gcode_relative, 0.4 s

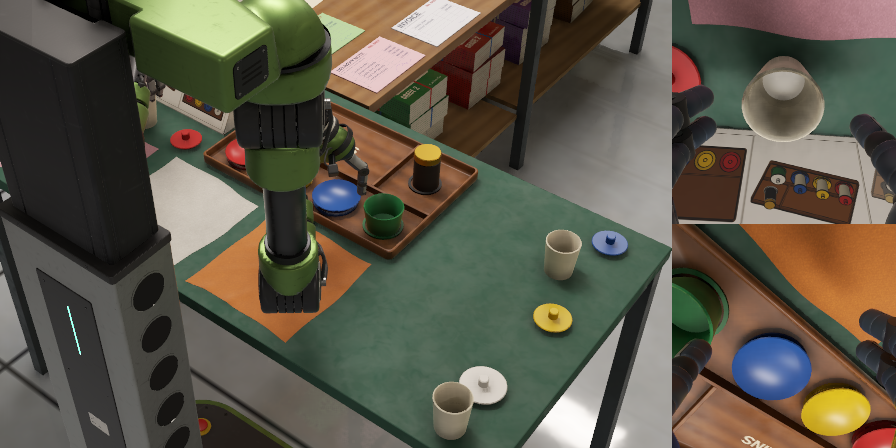R 405 -53 884, 0 0 -100, -72 69 0, 100, tips 0 -59 145, 12 58 146, -12 58 146. L 436 507 885, -1 -1 -100, 3 100 -1, 92, tips 0 55 145, 12 -55 147, -12 -55 147. Base. Camera -771 -979 2168, 58 45 -67, 61 -79 -1

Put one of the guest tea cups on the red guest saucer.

T1 G91 G1 X-28.1 Y-83.6 Z2.9 A0.1 B0.1 C-11.1 S97.6
T1 M100 (thumb) 0.0 1.0 -0.1
T2 G91 G1 X1.0 Y-0.8 Z-7.4 A0.0 B0.0 C-0.4 S92.6
